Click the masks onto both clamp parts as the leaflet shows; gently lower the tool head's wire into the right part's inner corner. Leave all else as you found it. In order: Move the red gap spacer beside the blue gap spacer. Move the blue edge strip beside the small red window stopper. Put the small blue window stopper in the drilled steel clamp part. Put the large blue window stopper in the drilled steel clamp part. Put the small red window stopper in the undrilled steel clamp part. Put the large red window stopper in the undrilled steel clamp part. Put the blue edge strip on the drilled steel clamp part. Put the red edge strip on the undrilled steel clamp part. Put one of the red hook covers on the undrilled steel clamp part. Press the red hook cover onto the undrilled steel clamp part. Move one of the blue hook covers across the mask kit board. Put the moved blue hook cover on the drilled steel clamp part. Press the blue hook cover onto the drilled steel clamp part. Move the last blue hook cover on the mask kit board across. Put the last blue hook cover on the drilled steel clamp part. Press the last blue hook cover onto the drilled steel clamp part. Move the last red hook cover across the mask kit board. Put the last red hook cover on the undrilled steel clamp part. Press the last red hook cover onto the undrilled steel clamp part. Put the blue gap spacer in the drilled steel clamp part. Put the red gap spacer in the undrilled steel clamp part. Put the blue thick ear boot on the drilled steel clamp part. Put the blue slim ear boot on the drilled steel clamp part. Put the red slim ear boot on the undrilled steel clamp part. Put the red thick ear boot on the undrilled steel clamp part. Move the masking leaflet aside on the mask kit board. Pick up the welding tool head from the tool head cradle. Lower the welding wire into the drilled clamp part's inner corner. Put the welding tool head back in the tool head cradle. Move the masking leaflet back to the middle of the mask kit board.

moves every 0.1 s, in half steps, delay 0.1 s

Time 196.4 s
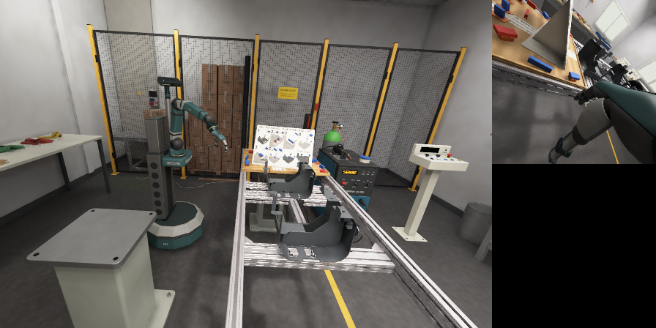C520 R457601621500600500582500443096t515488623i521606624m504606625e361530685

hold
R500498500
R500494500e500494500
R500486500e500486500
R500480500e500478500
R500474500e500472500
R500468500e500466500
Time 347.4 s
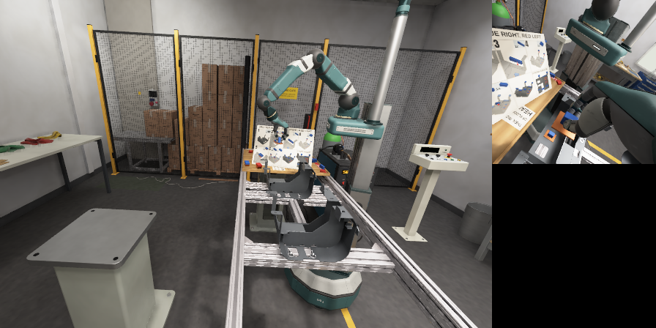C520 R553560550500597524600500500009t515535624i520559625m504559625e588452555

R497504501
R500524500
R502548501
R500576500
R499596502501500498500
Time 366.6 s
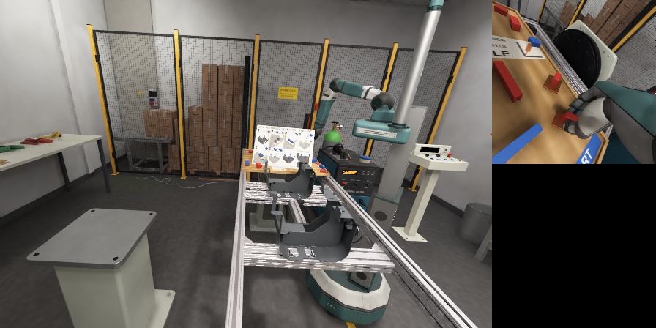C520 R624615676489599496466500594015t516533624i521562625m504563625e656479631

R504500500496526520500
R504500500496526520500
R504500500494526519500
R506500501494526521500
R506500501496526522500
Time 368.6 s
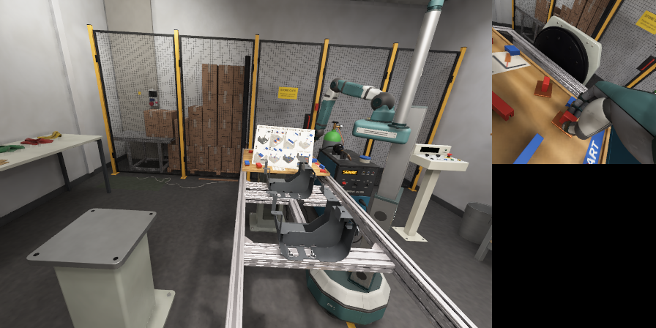C520 R625615677476597496482500598016t516532624i521563625m504562625e657479631

R500500500500502502500
R500500500499506506500
R500500502499510508500
R500500502499510508500
R500500502499508508500
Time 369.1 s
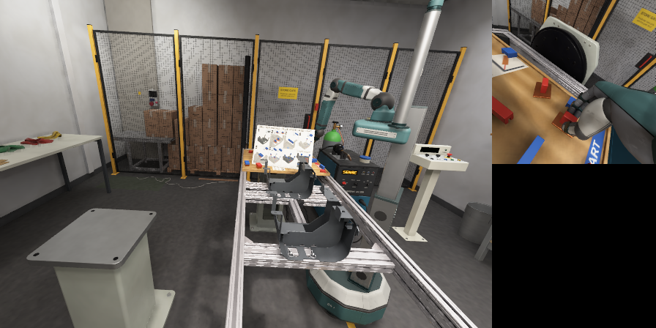C520 R624615677472596497487500599017t515531624i521563625m504562625e657480632

R500500500499506506500
hold
hold
Rt500502500i500498500m500498500
Rt500504500i500496500m500495500
Rt500504500i500495500
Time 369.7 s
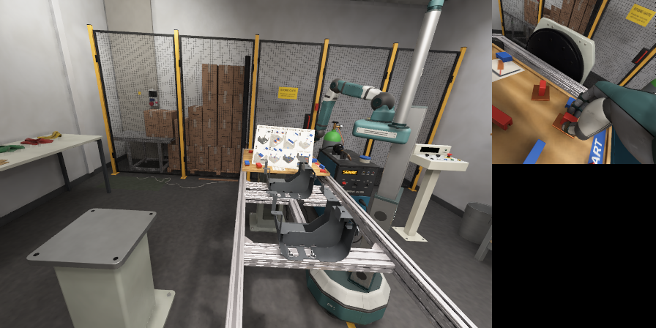C520 R624614677469595497490500600015t515531624i521562625m504561625e657480632

Rt500499500i500495500m500495500
Rt500501500i500499500m500499500
Rt500509497i500496498m500497498
Rt501518495i500492497m500496498
Rt502521493i499489496m500494497
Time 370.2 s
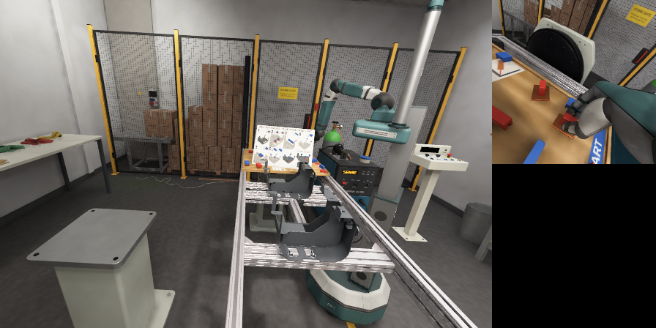C520 R624614677469595497490500600010t515533624i521558625m504558625e657480632

Ri499489496
R500480500i499488495m501493497
R500452500498498498500
R505440494497488486500
R511442489497472474500
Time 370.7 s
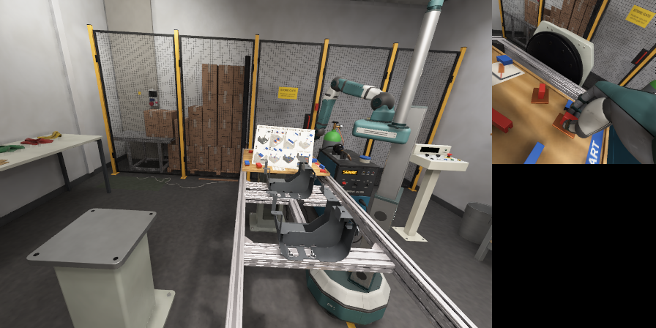C520 R624608677471596496488500599009t516534624i521558625m505558625e658472629

R513452487496460465500
R514464485494456463500
R514474483494454465500
R514474485493454467500
R514474485491454467500
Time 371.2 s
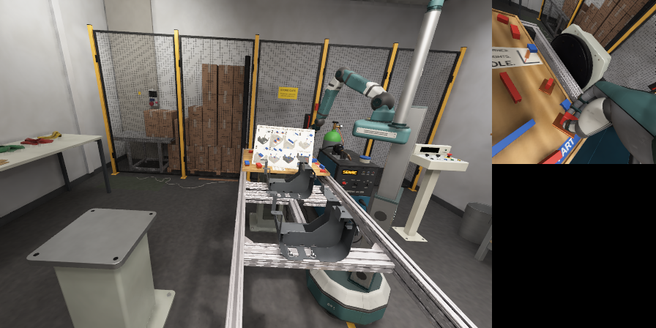C520 R630598673505599488455513588009t516534624i521558625m505558625e660460624

R516476484489452469500
R514476483489450471500
R514476483489450473500
R514476483488450477500
R516476482488450479500
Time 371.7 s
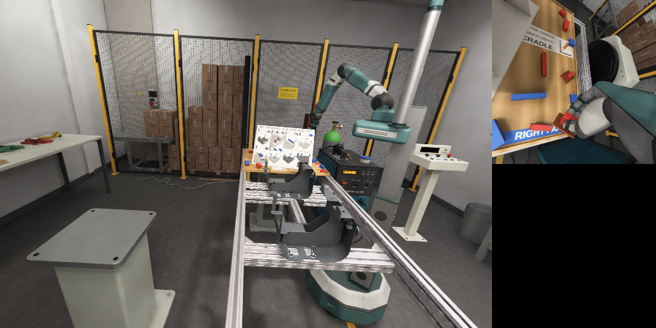C520 R635591668537592489427536558009t516534624i521558625m505558625e661456621

R516476482486450478500
R518476482486448480500
R518478480486448482500
R516476480484448484500
R516476482482448484500
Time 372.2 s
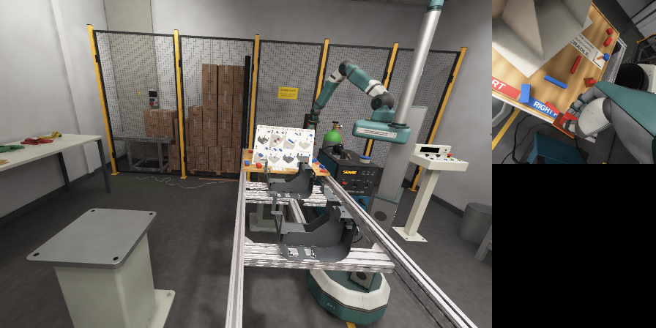C520 R640585663556583501418555514009t516534624i521558625m505558625e661452619

R518476480481448486500
R518476480481448488500
R518476480479448490500
R518474480479448492500
R520474480477448494500
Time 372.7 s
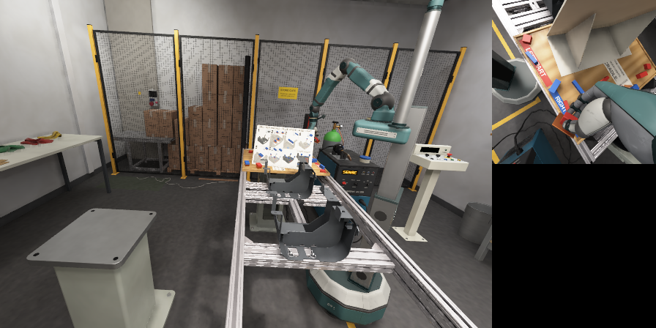C520 R645579659560579514427561469009t516534624i521558625m505558625e661451617

R520474480476450496500
R520474480474450497500
R518474478474450499500
R518474480472452501500
R520474480470452503500
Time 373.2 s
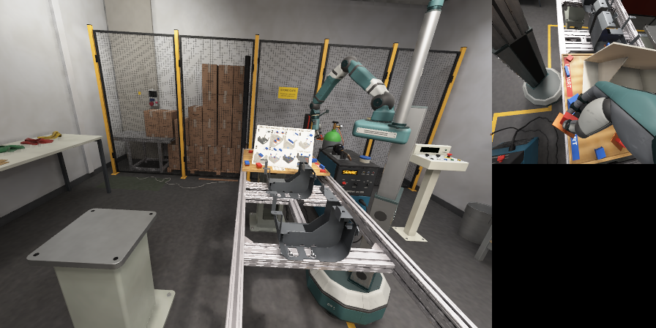C520 R650571653551582524458549424009t516534624i521558625m505558625e662447615

R520472480469454505500
R520472480469454507500
R518472480467454509500
R520472482465458510500
R520474482467460513500
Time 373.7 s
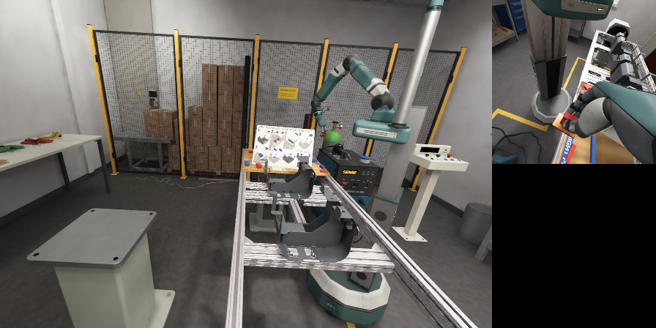C520 R656564648535592518494521402009t516534624i521558625m505558625e665446615

R516478486471466513500
R511482487475474511500
R507488493483484506500
hold
hold
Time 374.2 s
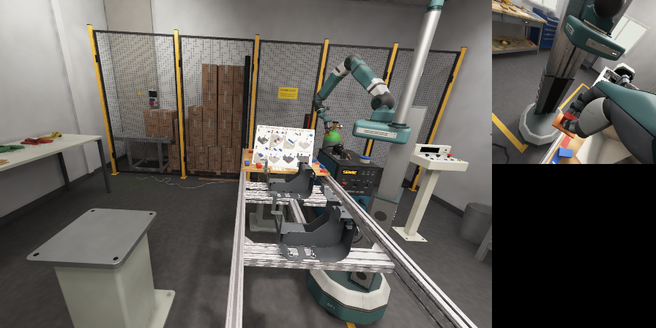C520 R659560644523597504518500402009t516534624i521558625m505558625e666445615

hold
hold
B500500501
B497500505
B493500513
B489500524
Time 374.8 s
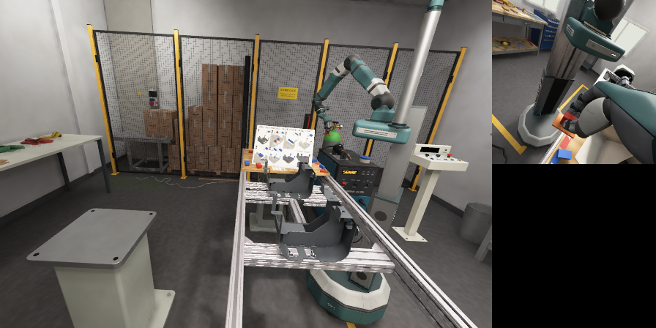C520 R658560644524597504518500402009t516534624i521558625m505558625e666445614

B486500533
R501498496 B482499541
R498498498 B478499549
B474499555
B470498562
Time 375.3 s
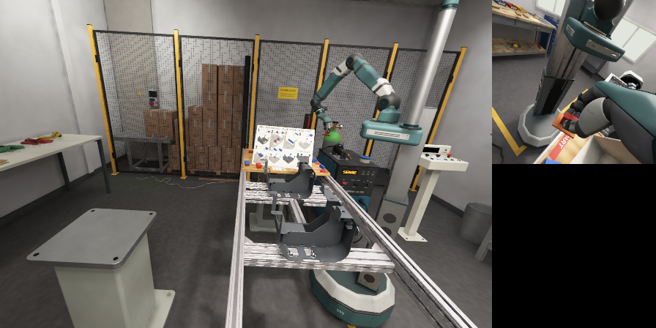C520 R653560630523597508531500405009t516534624i521558625m505558625e665445601

B468498569
B466497574
B464497577
R500500500 B462497580
B460496583
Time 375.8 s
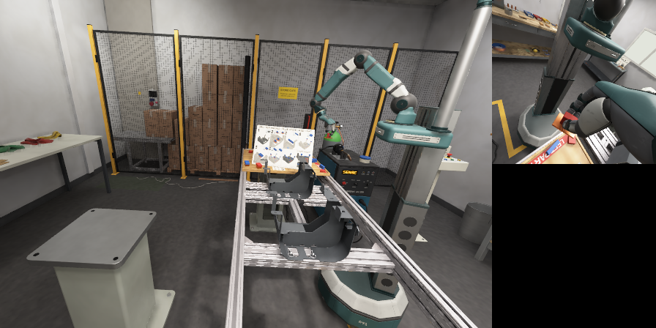C520 R649560603520597513555500416009t516534624i521558625m505558625e668445577

B460496585
B460496583
B459496583
B460496581
B461496579
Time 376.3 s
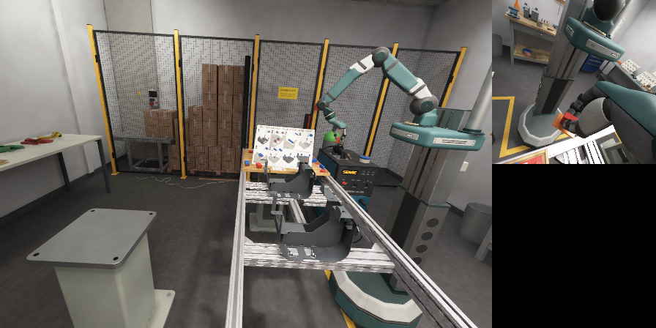C520 R653560570515597519578500438009t516534624i521558625m505558625e680445552

B463497575
B464497571
B466497568
B469497564
B472498557
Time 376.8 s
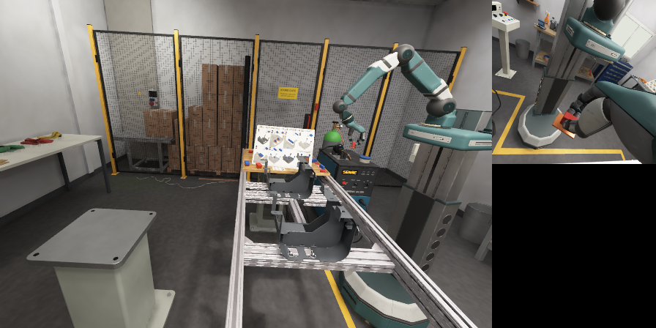C520 R664560546510597522592500460009t516534624i521558625m505558625e692445537

B475498549
Rt503519493i499489496 B478498543
B482498537
B486499529
R499500503 B490499520
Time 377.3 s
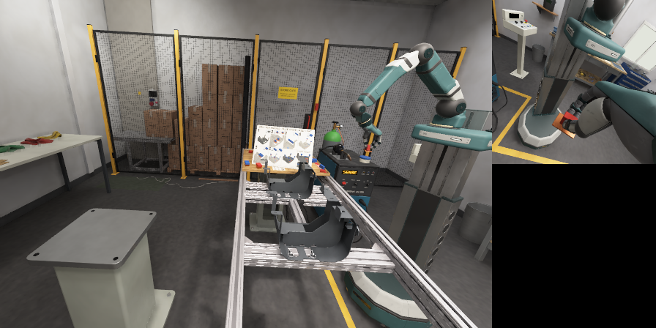C520 R676560531505597523597500477009t516535624i521558625m505558625e706445527

B494499513
B499499507
B506499504
B514499506
B523499510
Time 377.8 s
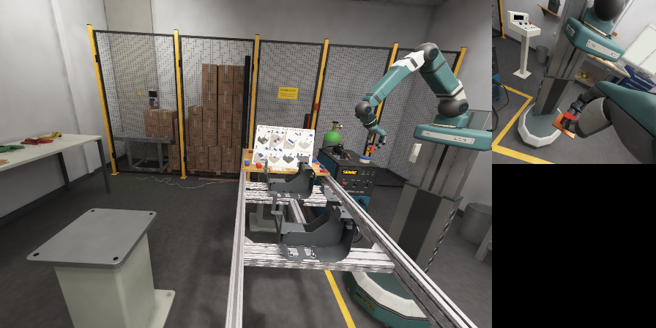C520 R678560529504597523598500480008t516535624i521558625m505558625e706445525

B532500514
B539500518
B546500519
B553501520
B559501522
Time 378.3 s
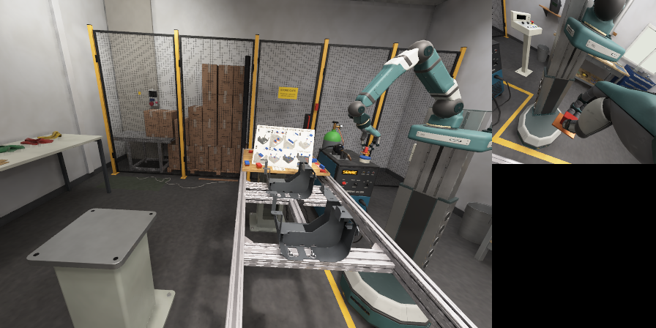C520 R661560516504597524599500483008t516535624i521558625m505558625e687445511

B563502522
B567502522
B569502521
B571502520
Rt501519493m500493497 B571503521
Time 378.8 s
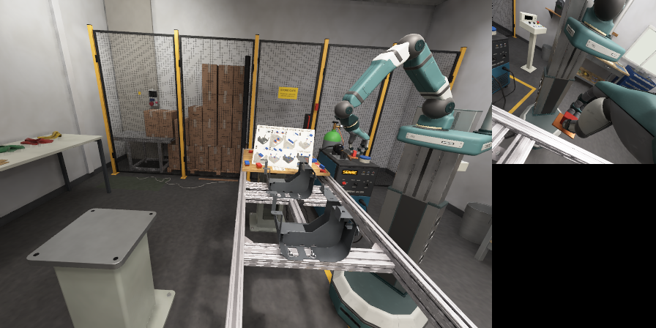C520 R635560493502597524599500489008t516535624i521558625m505558625e664445493

B570503520
B569503517
B566502515
B562502513
B557502512
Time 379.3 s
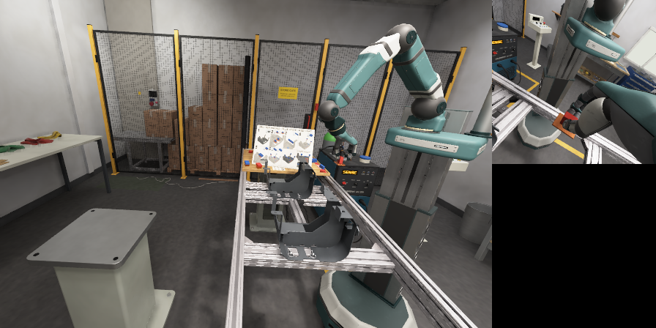C520 R603560462501597524600500497008t516535624i521558625m504558625e630445461

B551502511
B544501508
B537501506
B529501506
B520501504
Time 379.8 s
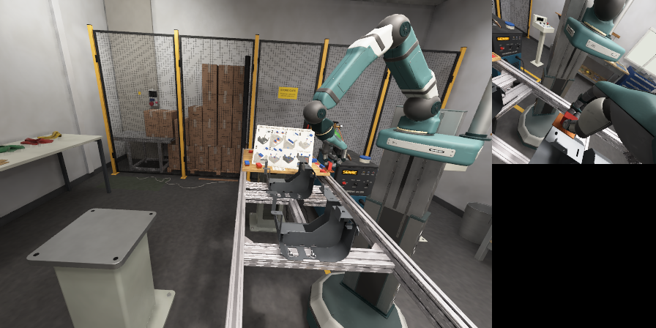C520 R585560442500597524600500501008t516535624i521558625m504558625e614445444

B511501501
hold
hold
hold
hold
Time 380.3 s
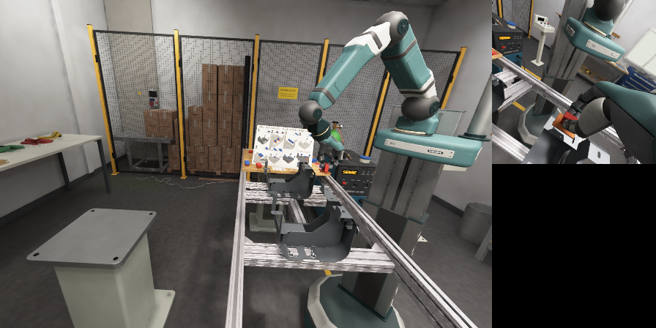C520 R582560440500597524600500502008t516535624i521558625m504558625e612445443

hold
hold
hold
R505500478500494500500
R509500451500486500500
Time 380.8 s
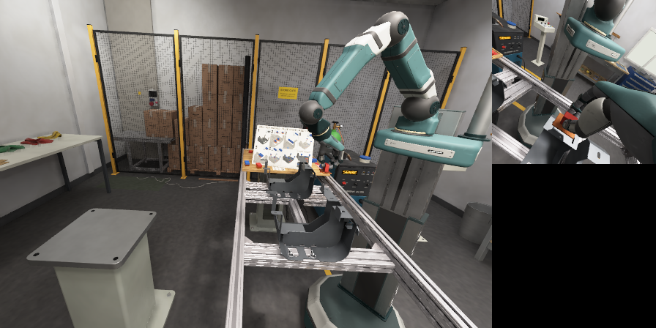C520 R582560439499597524600500502008t516535624i521558625m504558625e612445441

R516500427502478498500
R521498411502474498500
R525498407500472498500
R527500408500472500500
R533500412500472498500
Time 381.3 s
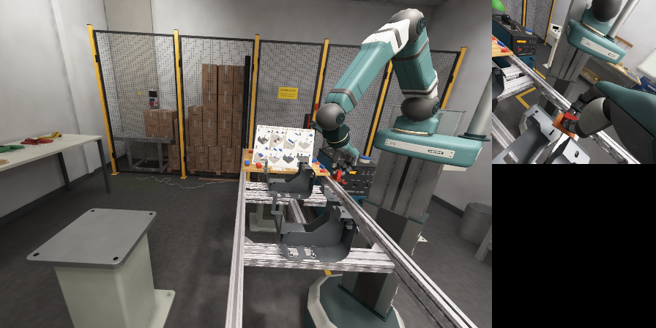C520 R587560417495597525597499525008t516535624i521558625m504558625e617448426

R538500414500472498500
R542500416500474500500
R548500417502474500500
R552500421502474498500
R554498423500474498500
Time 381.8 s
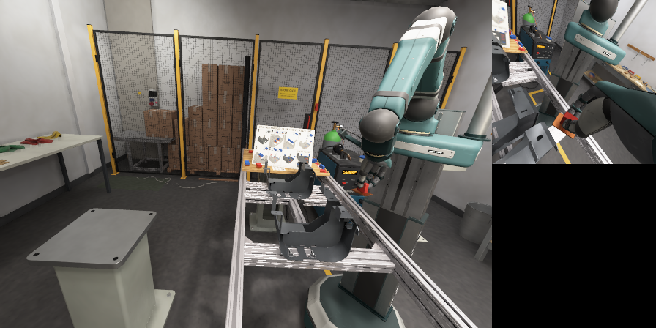C520 R599560393489596524588497548008t516535624i521558625m504558625e627452411

R558498427500474498500
R560500431500474498500t500518493
R553500441500478500500
R540500454500484500500
R519500477
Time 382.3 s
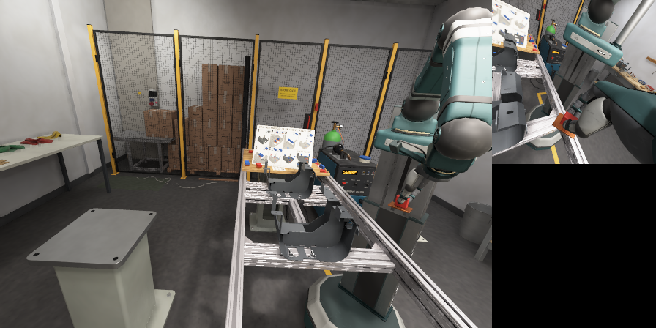C520 R615560374485596523575496567008t515535624i521558625m504558625e638455400

R504500494
hold
hold
R498498502
hold
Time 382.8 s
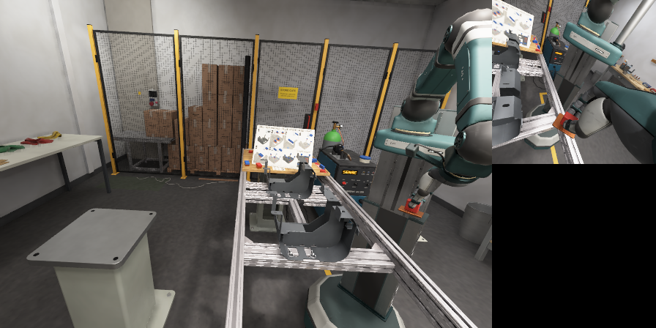C520 R616560372484596522573496568008t515535624i521558625m504558625e638456400

hold
hold
hold
R500498500 B500500496
B500500488
B500500476
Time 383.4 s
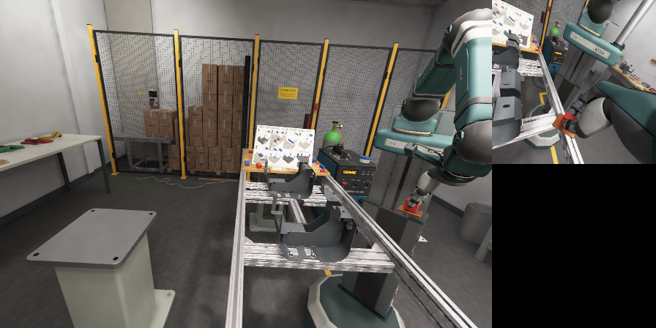C520 R615560373485596522574496567008t515535624i521558625m504558625e637456400

B500500464
B500500452
R498500502 B500500443
B501500435
R498498502 B501500429
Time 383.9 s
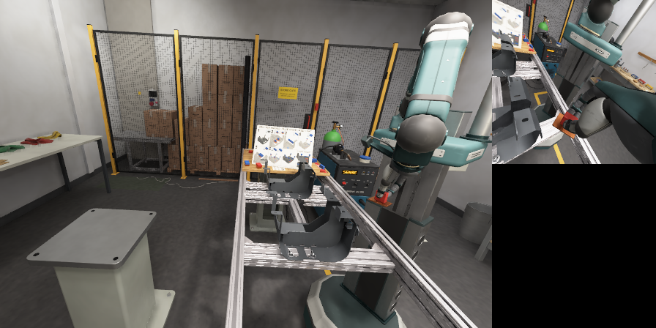C520 R600560386488596525584496555008t515535624i521558625m504558625e628456407

B501500424
B501500422
B501500423
B501500426
R500500500 B501500431
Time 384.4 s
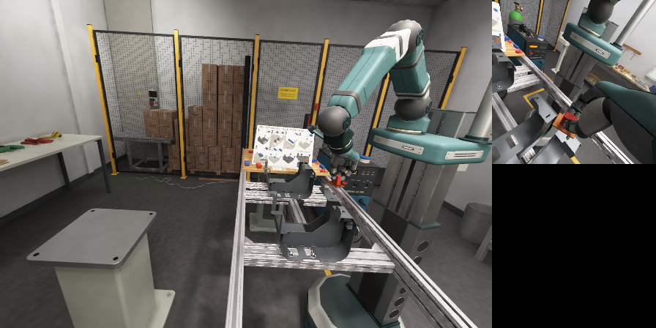C520 R577560416497596527596496526008t515535624i521558625m504558625e610455430

B501500437
B501500444
B501500454
B501500466
R503498497 B501500478
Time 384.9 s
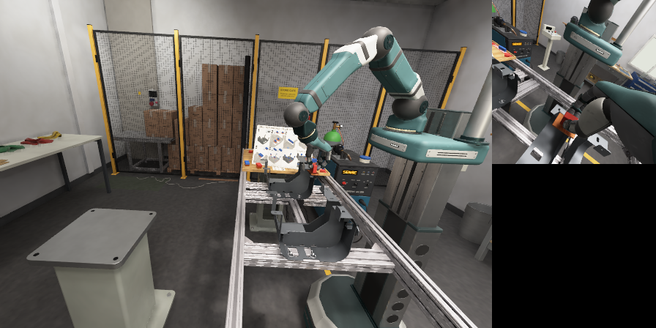C520 R568560438502596527600496507008t515535624i521558625m504558625e603456445

hold
R502498496500498500500
hold
hold
hold
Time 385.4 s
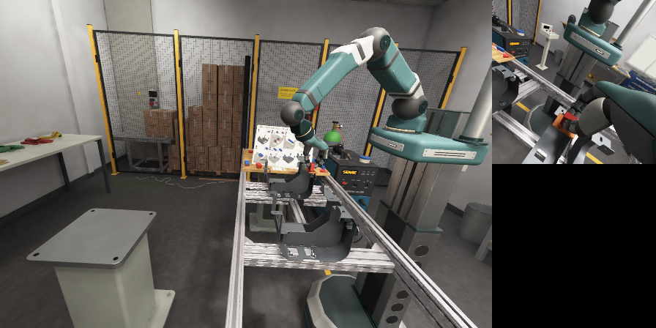C520 R567559439502596527600496506008t515535624i521558625m504558625e602455446

hold
R499524501
R497552503500502500500
R496580504501502499500
R494596505501502499500t502518494i500489496m500492496
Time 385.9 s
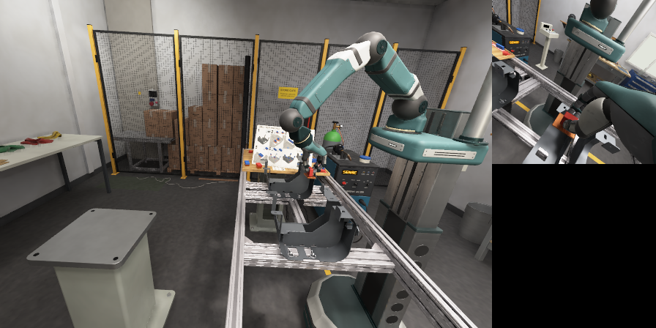C520 R567570439503596527600495505008t515535624i521558625m504558625e598462444

R495606507500502500500
R494606505501502501500
R496604504501502501500
R497606503500502500500
R500606500
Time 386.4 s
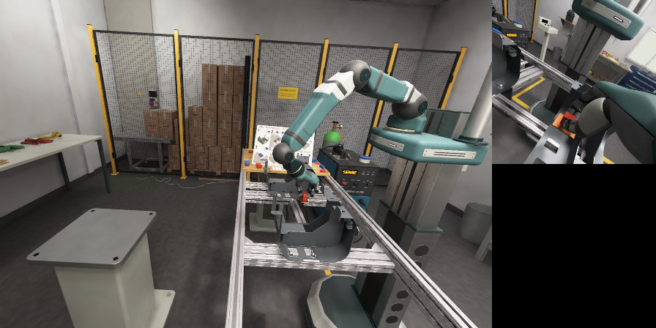C520 R566599441505596528600494503008t516534624i521558625m504558625e590485443

R503604497
R506592495500498503500
R507576493
R506554495499498501500
R504536496
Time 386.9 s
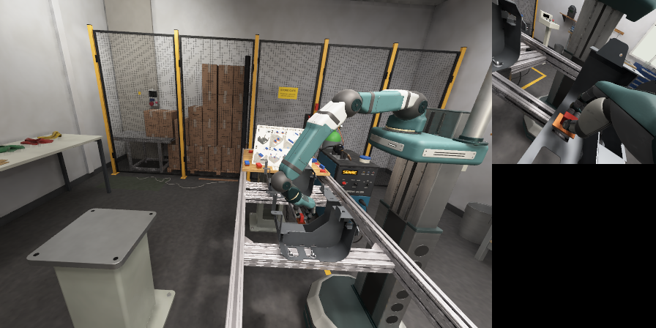C520 R567620440504596529600495504008t516534624i521558625m504558625e589503441

R501518499
hold
hold
R501498501500500500500
hold
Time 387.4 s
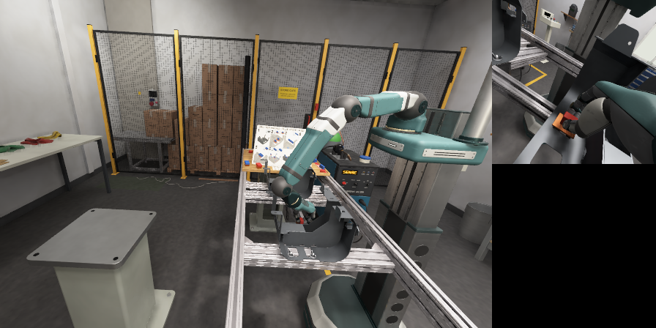C520 R567624439504596528600495504008t516534624i521558625m504558625e589508441

hold
R500502500
R499506499499498499500
R499508499497496497500
R499510499
R500510500
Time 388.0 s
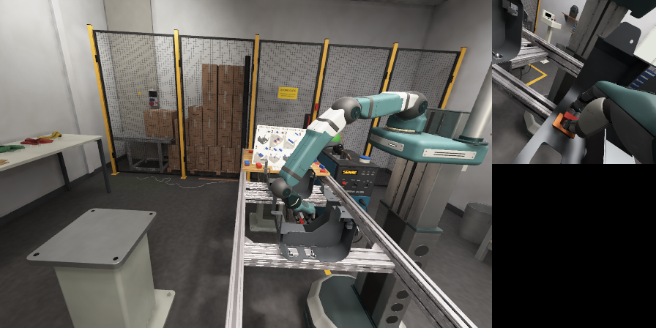C520 R567625439504596528600494506008t516534624i521558625m504558625e590509441

R501506501
R500504500
R500504500
R500506500
R500506500
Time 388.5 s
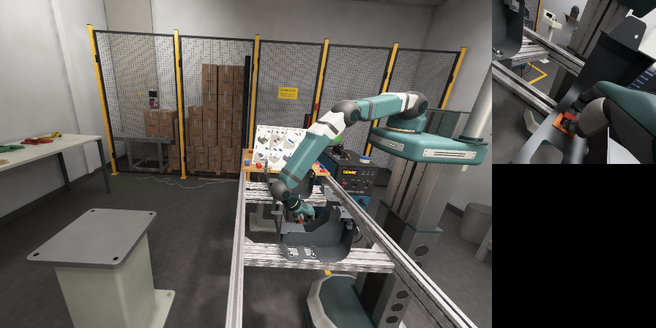C520 R567627439504596527600494506008t516535624i521558625m504558625e590512441

hold
R500506500
hold
R500500500
hold
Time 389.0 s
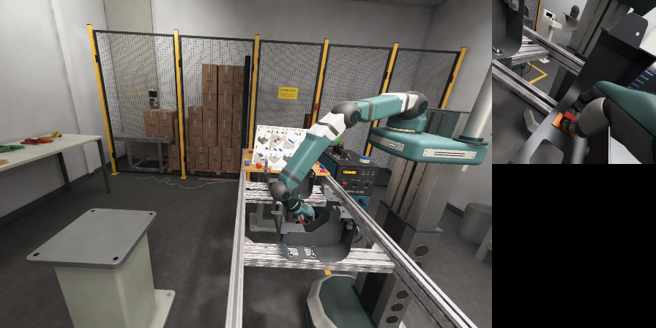C520 R567628439504596527600494506008t516535624i521558625m504558625e590513441

R500500503
R500500503
hold
hold
R501502504
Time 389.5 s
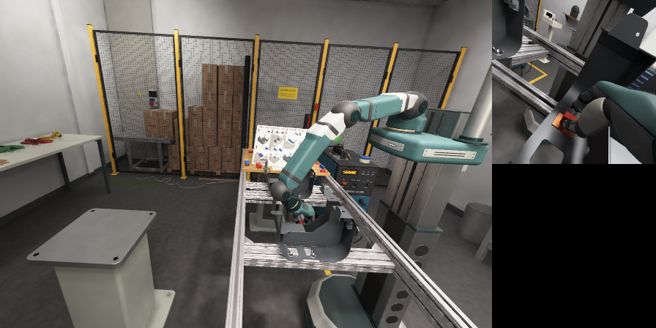C520 R567627439504596527600494506008t516535624i521558625m504558625e590512441

R504502507
R507504507
R507504507500500500500
hold
R505506506t501519493m500494497
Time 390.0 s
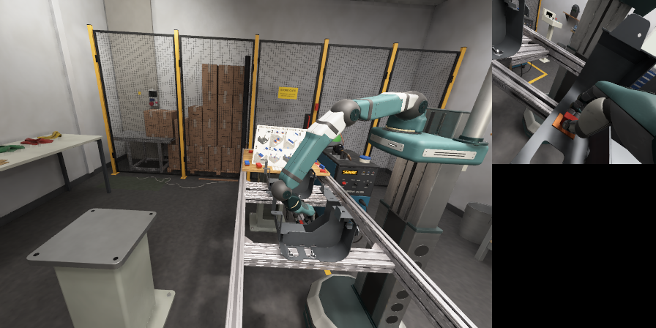C520 R567627439504596527600494506008t515534624i521558625m504557625e590511441

R503508503
R500508500
hold
hold
hold
R500500500
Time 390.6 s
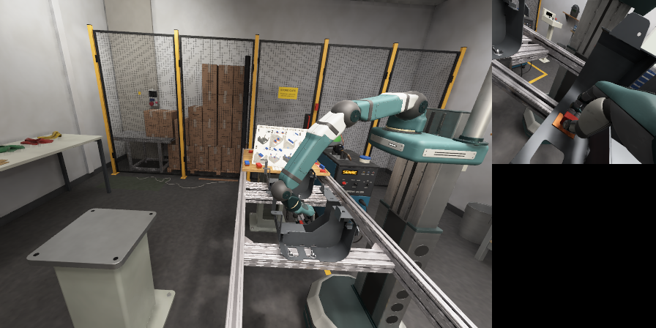C520 R567628439504596527600494506008t515535624i521558625m503558625e590512441

hold
hold
hold
R500500500
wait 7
Rt500515495i499491497m501495498
Rt500506498i500496499m500498499
Rt500499500i500501500m500501500
Rt500497500i500503500m500503500
Rt500495500i500505500m500505500
Rt500494500i500507500m500507500
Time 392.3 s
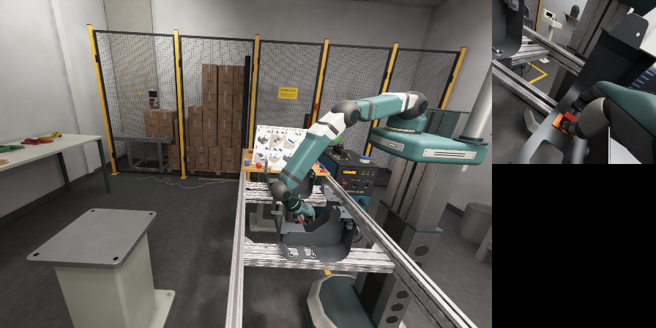C520 R567628439504596527600494506015t515531624i521561625m503561625e590512441

Ri500505500
Rt500498500
R500496500m501501500
R500478503501502501500
R497456503503504503500
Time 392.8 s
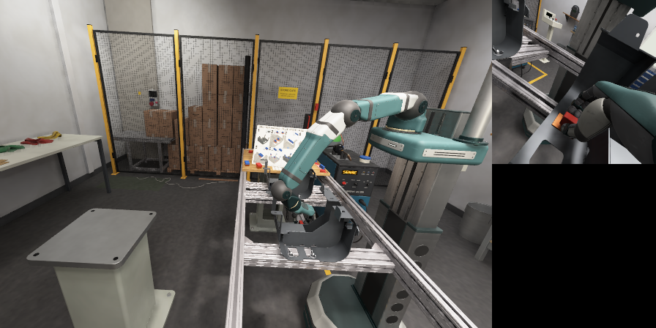C520 R567627439504596527600494506024t515527624i521566625m504566625e590512441

R489444500512516513500
R479444492522532523500
R474450489524540529500
R471458489524542529500
R471462492523544528500
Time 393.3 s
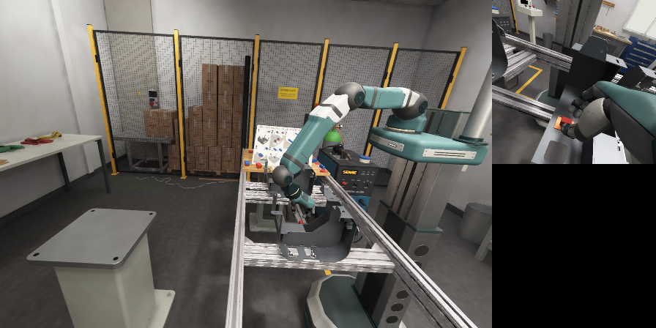C520 R561612438495590544596516479024t515527624i521566625m504566625e590495440

R471462492520546528500
R471462492519546526500
R469464490519548526500
R468464492516548526500
R469464493515548525500
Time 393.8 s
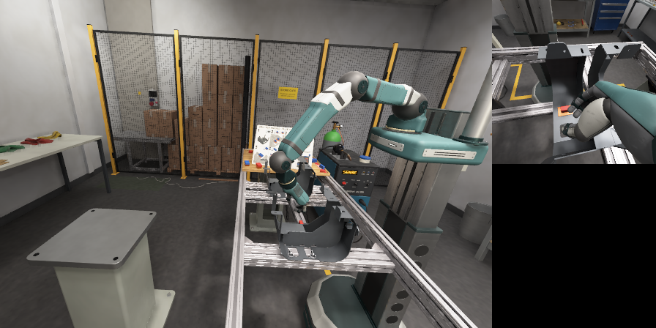C520 R554603436497580560575542449024t515527624i521566625m504566625e590489441

R468464495513550523500
R469464493512550522500
R469462493510550523500
R469464496509552522500
R469464496508552520500
